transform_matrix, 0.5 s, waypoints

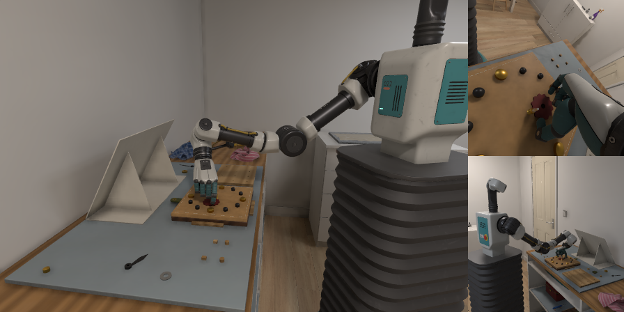R 562 -169 50, 0 0 -100, -4 100 0, 36, tips 15 12 111, 15 82 112, 6 43 75, -10 40 66, -21 39 60. Base. Camera 635 620 434, -18 -94 -28, -98 19 0
matrix: -0.999 -0.041 -0.002 0.562 -0.041 0.999 0.003 -0.169 0.001 0.003 -1.000 0.050; gripper: 0.036; thumb: 0.015 0.012 0.111; index: 0.015 0.082 0.112; middle: 0.006 0.043 0.075; ring: -0.010 0.040 0.066; little: -0.021 0.039 0.060
base: 0.000 0.000 0.000

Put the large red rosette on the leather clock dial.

matrix: -0.999 -0.042 0.001 0.562 -0.042 0.999 0.003 -0.169 -0.001 0.003 -1.000 0.041; thumb: 0.015 0.012 0.112; index: 0.015 0.081 0.112; middle: 0.006 0.044 0.075
